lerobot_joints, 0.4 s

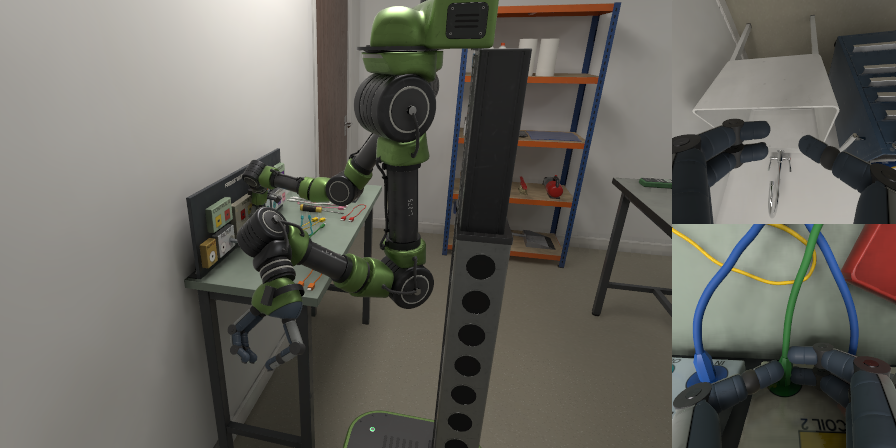R joints 10 28 70 -38 -80 -104, 660 -390 918, 12 -1 -99, -13 99 -2, 3, tips 0 -9 125, 12 12 130, -12 12 131. L joints 36 -13 137 -60 -115 -65, 253 517 1052, 13 59 -80, -98 21 0, 26, tips 0 22 129, 12 -21 130, -12 -21 130. Torso joints 703. Base. Camera -20 1051 1544, 23 -90 -37, -97 -25 0
{"right_j1.pos": 10.1, "right_j2.pos": 27.6, "right_j3.pos": 70.3, "right_j4.pos": -37.9, "right_j5.pos": -79.7, "right_j6.pos": -104.2, "right_grip.pos": 3, "right_thumb_x.pos": 0.0, "right_thumb_y.pos": -8.9, "right_thumb_z.pos": 125.0, "right_index_x.pos": 11.5, "right_index_y.pos": 11.6, "right_index_z.pos": 129.8, "right_middle_x.pos": -11.5, "right_middle_y.pos": 11.5, "right_middle_z.pos": 131.5, "left_j1.pos": 35.6, "left_j2.pos": -12.5, "left_j3.pos": 136.6, "left_j4.pos": -59.5, "left_j5.pos": -114.9, "left_j6.pos": -65.2, "left_grip.pos": 21, "left_thumb_x.pos": 0.0, "left_thumb_y.pos": 22.1, "left_thumb_z.pos": 129.4, "left_index_x.pos": 11.5, "left_index_y.pos": -20.8, "left_index_z.pos": 130.5, "left_middle_x.pos": -11.5, "left_middle_y.pos": -21.5, "left_middle_z.pos": 130.5, "t1.pos": 702.6, "forward.pos": 0.0, "left.pos": 0.0, "turn_left.pos": 0.0}

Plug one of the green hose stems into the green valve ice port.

{"right_j1.pos": 10.0, "right_j2.pos": 28.0, "right_j3.pos": 69.7, "right_j4.pos": -37.9, "right_j5.pos": -79.4, "right_j6.pos": -103.9, "right_grip.pos": 0, "right_thumb_x.pos": 0.0, "right_thumb_y.pos": 7.6, "right_thumb_z.pos": 113.0, "right_index_x.pos": 11.5, "right_index_y.pos": -4.7, "right_index_z.pos": 119.9, "right_middle_x.pos": -11.5, "right_middle_y.pos": -7.5, "right_middle_z.pos": 118.6, "left_j1.pos": 35.8, "left_j2.pos": -12.6, "left_j3.pos": 136.7, "left_j4.pos": -59.5, "left_j5.pos": -114.8, "left_j6.pos": -65.2, "left_grip.pos": 21, "left_thumb_x.pos": 0.0, "left_thumb_y.pos": 22.5, "left_thumb_z.pos": 129.4, "left_index_x.pos": 11.5, "left_index_y.pos": -20.7, "left_index_z.pos": 130.5, "left_middle_x.pos": -11.5, "left_middle_y.pos": -22.0, "left_middle_z.pos": 130.4, "t1.pos": 702.6, "forward.pos": 0.0, "left.pos": 0.0, "turn_left.pos": 0.0}
